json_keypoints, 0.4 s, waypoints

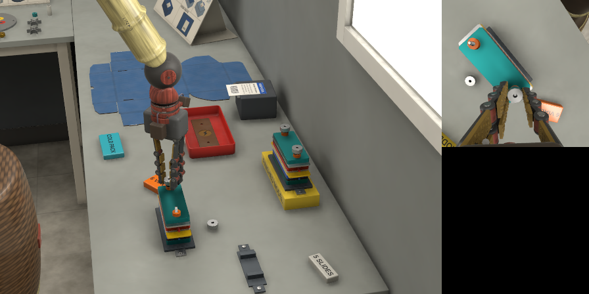R 510 82 113, 0 0 -100, -80 60 0, 24. Base. Camera 361 -1373 1059, 16 84 -51, 98 -19 -1
{"arm": {"points": [510.2, 82.5, 232.5, 528.0, 69.3, 112.5, 492.3, 95.7, 112.5]}, "base": [0.0, 0.0, 0.000]}

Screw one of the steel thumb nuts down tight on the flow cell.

{"arm": {"points": [510.5, 81.8, 232.6, 521.5, 57.0, 112.6, 500.4, 107.3, 112.7]}, "base": [0.1, 0.0, 0.000]}
